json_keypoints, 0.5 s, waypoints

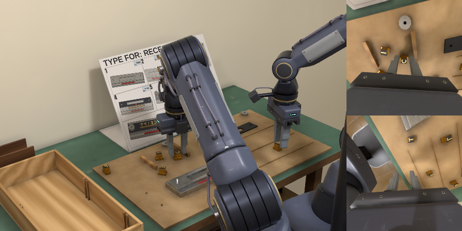R 321 -188 98, 0 0 -100, 93 -38 0, 29. L 547 8 37, 0 0 -100, -28 -96 0, 29. Base. Camera -537 820 803, 73 -53 -43, -60 -80 -2
{"right": {"points": [321.3, -188.2, 217.8, 298.6, -178.6, 97.9, 344.0, -197.2, 97.8]}, "left": {"points": [547.4, 7.9, 156.7, 540.2, -15.3, 36.7, 553.9, 31.9, 36.8]}, "base": [0.0, 0.0, 0.000]}

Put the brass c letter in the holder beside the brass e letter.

{"right": {"points": [321.4, -188.4, 217.8, 298.6, -178.8, 97.8, 344.0, -197.4, 97.7]}, "left": {"points": [547.6, 8.5, 166.0, 543.4, -4.5, 46.0, 551.3, 22.4, 46.0]}, "base": [-0.1, 0.1, 0.000]}
